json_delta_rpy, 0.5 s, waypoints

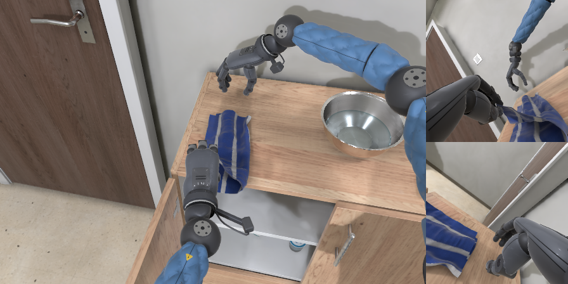R 689 -571 872, 7 1 -100, 97 23 7, 41, tips 17 18 123, 26 76 125, 6 75 124, -15 76 121. L 621 -321 883, 42 -64 -64, -35 54 -77, 0, tips 17 -43 122, 24 -57 125, 6 -53 124, -13 -50 121. Camera 339 95 1513, 36 -55 -75, -85 -52 -2

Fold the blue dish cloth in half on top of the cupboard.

{"right": {"position": {"x": 14.7, "y": 30.5, "z": -9.4}, "rotation": {"roll": 0.0, "pitch": 0.0, "yaw": 0.4}, "grip": 0.32, "thumb": {"thumb_x": 0.5, "thumb_y": 10.8, "thumb_z": -1.5}, "index": {"index_x": -0.5, "index_y": -6.5, "index_z": 0.0}, "middle": {"middle_x": 0.0, "middle_y": -4.0, "middle_z": -0.5}, "ring": {"ring_x": 1.0, "ring_y": -7.8, "ring_z": 0.0}}, "left": {"position": {"x": -0.1, "y": 0.0, "z": 0.0}, "thumb": {"thumb_x": 0.1, "thumb_y": 0.5, "thumb_z": 0.0}, "index": {"index_x": 0.2, "index_y": 3.2, "index_z": -1.7}, "middle": {"middle_x": 0.0, "middle_y": -0.1, "middle_z": 0.0}, "ring": {"ring_x": -0.2, "ring_y": -0.8, "ring_z": 0.0}}}
